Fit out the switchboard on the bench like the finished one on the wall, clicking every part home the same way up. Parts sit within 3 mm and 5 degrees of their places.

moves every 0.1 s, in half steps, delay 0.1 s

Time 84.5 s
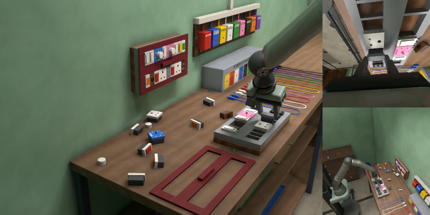C523 R590618513530587540419500559045e624507446

R500518502
R500518500
R500512500
hold
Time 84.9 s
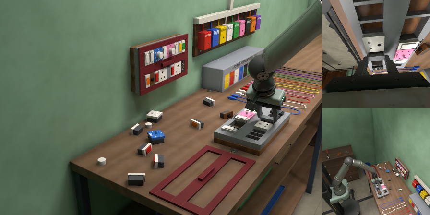C523 R590621514529587540419500559045e623508447

R500506500498500500500
hold
hold
R500516500
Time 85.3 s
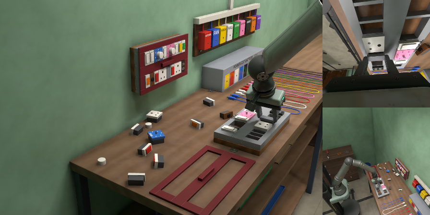C523 R590621514529587540419500559045e623508447

R500526500
R500532500
R502532500
R500536500
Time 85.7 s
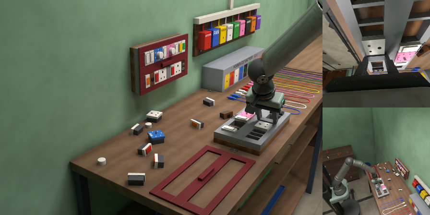C523 R590623514529586541419499559045e622509448

hold
R500512500
R502496500
R502492500
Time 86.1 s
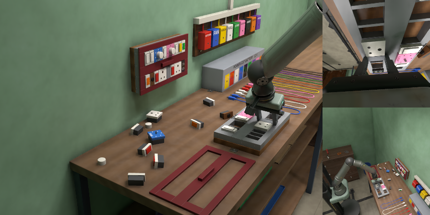C523 R590624514529586541420500559045e621510448

hold
hold
R500494500500500498510
R500496500
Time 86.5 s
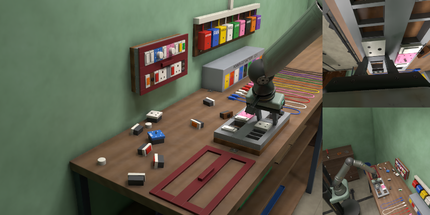C523 R590624514529587540419500559046e622510448

R500498498
R498496498500502500500
R490478494500506504500
R478462489502512508500
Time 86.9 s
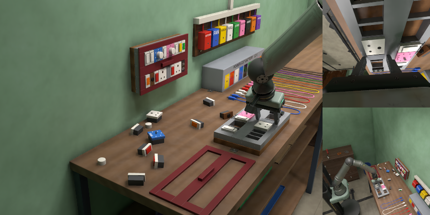C523 R589623513529587540420499560055e622509448

R456466487507530520500
R434478486513548532500
R424488488515558538500
R418494488513562542500
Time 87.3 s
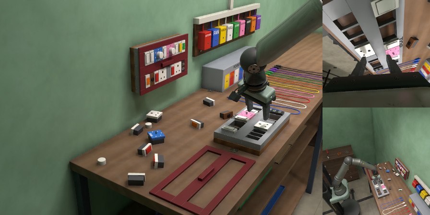C523 R578616511524589539441481579055e622508445

R416500490511564542500
R416504490509564540500
R412504490507564540500
R408506487505564542500
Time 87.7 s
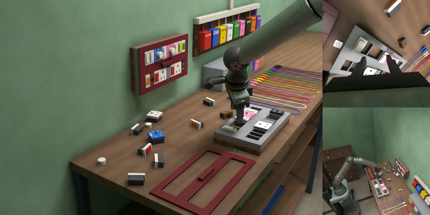C523 R559616508513592537495464593055e614512443

R408508489503564542500
R404508489501566540500
R398508489499566540500
R390508487499566540500
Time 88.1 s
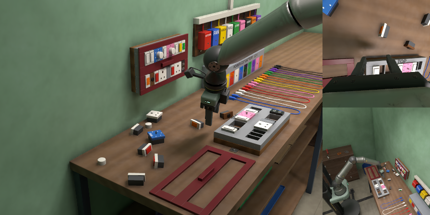C523 R538618505502594534551470580055e605519441

R388508487497562538500
R386510487495556534500
R388508489493548528500
R396506487495536522500
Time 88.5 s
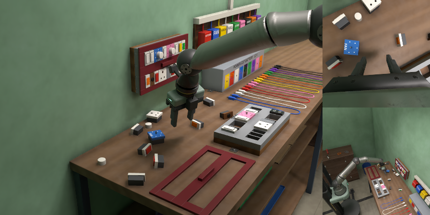C523 R513619502492594533587491548055e593532440

R412504490498522514500
R432502492498510508500
R464500499
R490498500
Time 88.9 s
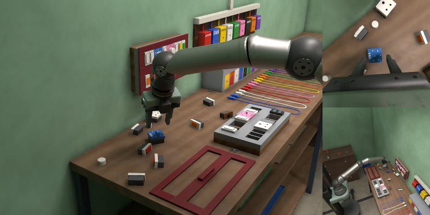C523 R495620500489594532594500534055e583551442

hold
hold
R500520504500500500504
R498538506
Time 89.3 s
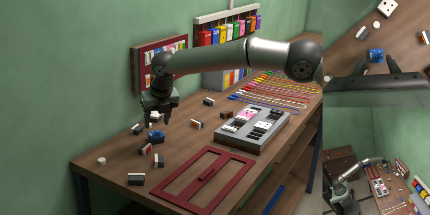C523 R495620500488594532594500535055e582552442

R496540506
R498532504502500502500
R500524504
R500514502
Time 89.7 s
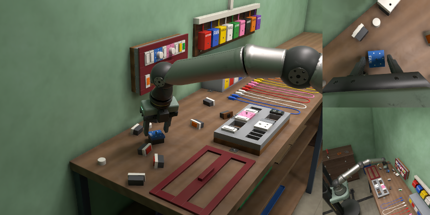C523 R495629502488594532594500534059e581556443

R500506502
hold
hold
hold
R500500500500500500460
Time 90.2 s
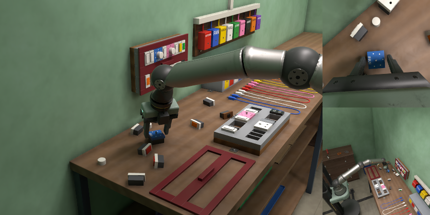C523 R495630502488594533594500534059e581557443

R498500500500500500460
R498500500500500500460
R500500500500500500490
R504488498500498498490
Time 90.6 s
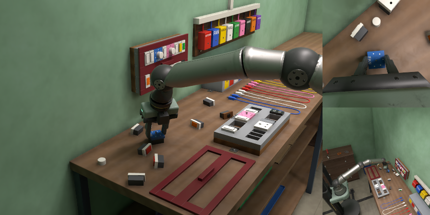C523 R494630502488594533594500534045e581557443

R508468496498494498490
R524456499496482496500
R550458505492460490500
R566466508490444486500
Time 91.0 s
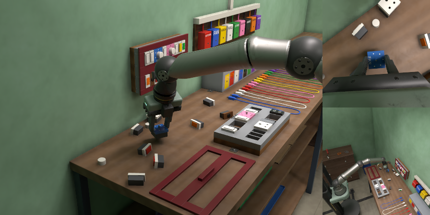C523 R498623502487595529589498545045e583551443

R574472508490436486500
R574478508490432488500
R576482510490432492500
R576486512490432494500
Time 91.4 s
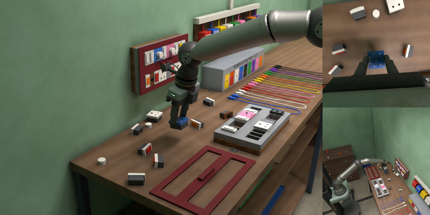C523 R515617504485598515556496582045e596534450

R576486512490432496500
R574490512492430498500e571472550
R574492510492430502500
R576494512492432504500
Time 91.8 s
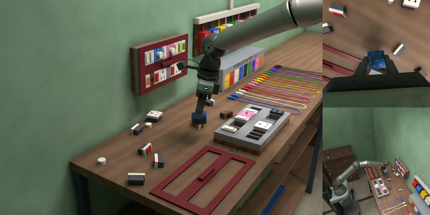C523 R532615506483599500506501600045e611525460

R574494512492432506500
R574498510492430508500
R576500512494432512500
R572502512494436514500
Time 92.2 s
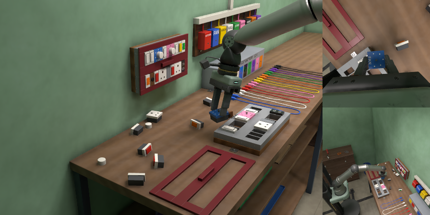C523 R548614509481597485455505589045e627522470

R566506512496440516500
R554514508496450514500
R538522505496466510500
R520522503498482504500
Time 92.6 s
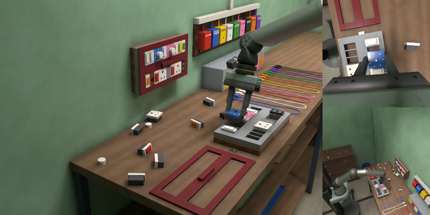C523 R562616511479594473423501563045e640523478

R508510502500492502500
hold
hold
hold
R500506502
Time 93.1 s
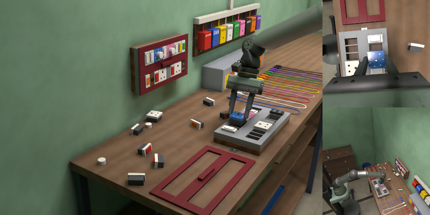C523 R564618511480594472419500559045e642524480

R500512502498502500500
R500518502
R500518502
R500512500
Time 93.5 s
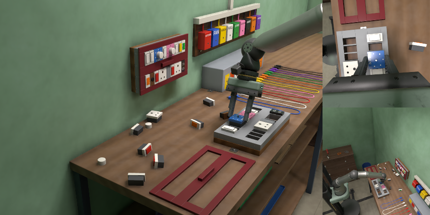C523 R563621512479593471419501559045e641526481

hold
hold
hold
R500510500
R500520500
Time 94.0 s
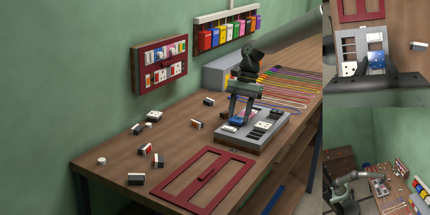C523 R563622512479593471419501559045e641527482

R500524500
R500524500
R500528502
hold
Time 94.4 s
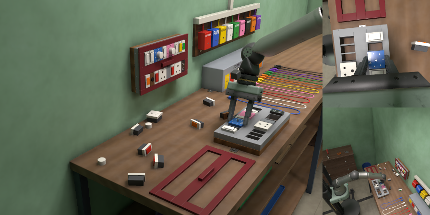C523 R563624511479593471419500559045e641528482

R500512502
R500498502
R500494502
hold
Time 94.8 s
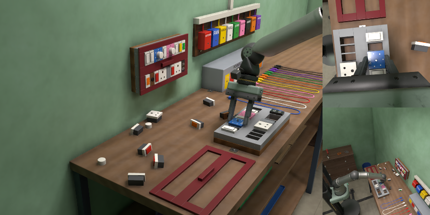C523 R563624511479593471419501559045e641528482

hold
R500496502500500500510
hold
hold
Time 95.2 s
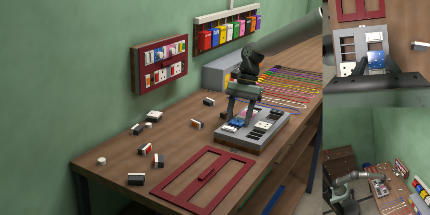C523 R563624512479593471419500559055e641527482

R500494500
R498476500502504498500
R488460498502512498500
R462466487504532498500
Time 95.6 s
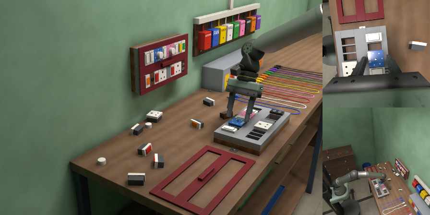C523 R563620512479594472421500561055e641526481

R437480474508552500500
R419492464508564502500
R411500459506568504500
R405508457504568506500
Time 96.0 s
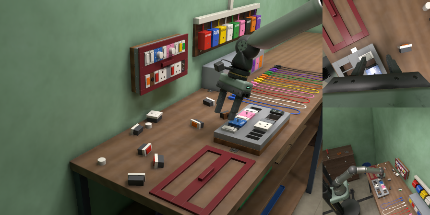C523 R548616506470595487452497588055e635519472

R401510453504568510500
R399512453502566514500
R397514451500562516500
R395514451499556518500
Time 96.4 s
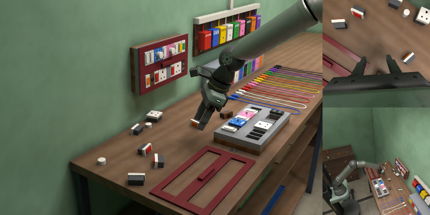C523 R526619495460592507502493600055e620517458

R395514451497550518500
R399512453497542518500
R407512457498532514500
R423506464500520510500
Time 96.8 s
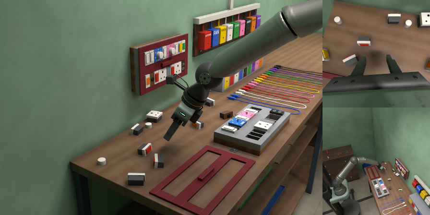C523 R503622484453586520537498593055e602522442

R441504474500510506500
R468502485500504502500
R490502496
hold
